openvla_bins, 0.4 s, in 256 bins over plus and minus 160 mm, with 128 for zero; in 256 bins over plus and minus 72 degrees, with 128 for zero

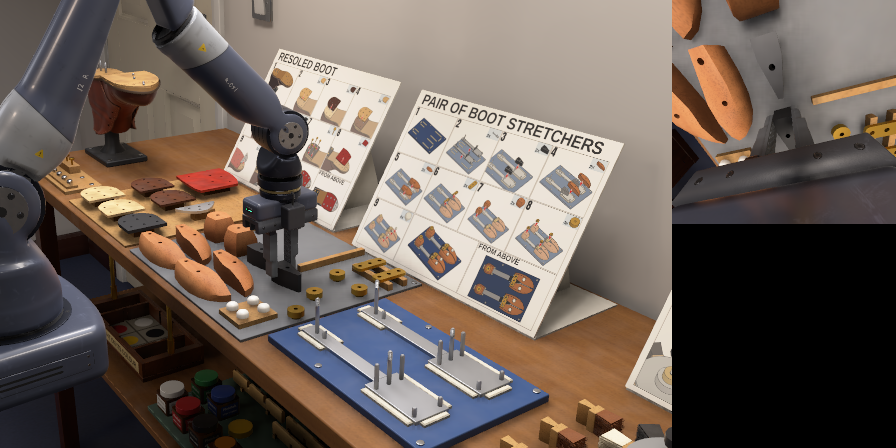R -88 67 1354, -2 93 36, 79 -21 57, 24. Base. Camera 577, 2 -93 -36

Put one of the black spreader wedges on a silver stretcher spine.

137 110 105 128 128 128 3 128 128 128
